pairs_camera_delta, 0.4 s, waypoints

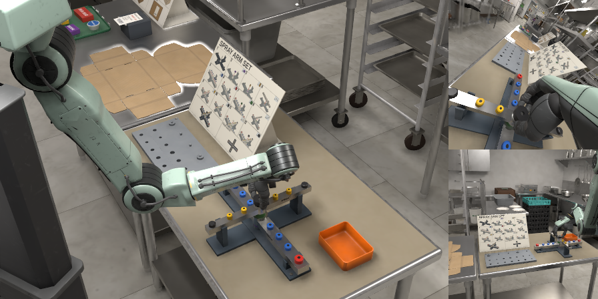R 101 137 1667, 4 78 62, -25 -59 77, 29, tips 19 31 148, 31 80 150, 8 79 149, -13 48 73. Base. Camera 1265, -4 -78 -62

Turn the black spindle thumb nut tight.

position x=+0 y=-1 z=-1 rotation rx=+1.9 ry=+30.3 rz=+23.7 grip=-15 thumb thumb_x=+2 thumb_y=+16 thumb_z=-4 index index_x=-1 index_y=-9 index_z=-2 middle middle_x=+0 middle_y=-6 middle_z=-2 ring ring_x=+0 ring_y=+2 ring_z=-5 | base forward=+0 left=+0 turn_left=+0.0
